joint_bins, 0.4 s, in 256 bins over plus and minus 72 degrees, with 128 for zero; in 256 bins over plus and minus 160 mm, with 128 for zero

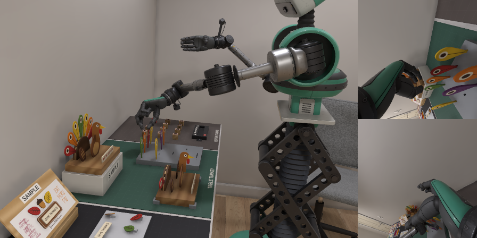R joints 8 43 14 123 -87 48 -118, 471 -200 458, 16 99 -1, 99 -16 -5, 96, tips 15 -12 123, 21 106 124, 4 106 125, -13 107 122, -28 104 102. L joints 75 14 -98 70 20 -92 49, 592 151 136, 2 76 -64, -100 1 -3, 14, tips 15 -32 125, 24 -61 126, 6 -61 125, -10 -40 66, -21 -39 59. Torso joints 343. Base. Camera 202 1407 589, 19 -93 -30, -98 -21 5

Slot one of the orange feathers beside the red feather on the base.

128 128 128 128 128 128 128 255 128 128 128 128 128 128 128 128 128 128 128 128 128 128 128 122 124 126 120 122 133 134 38 128 128 128 128 128 128 128 128 128 128 128 128 128 128 128 128 128 128 128
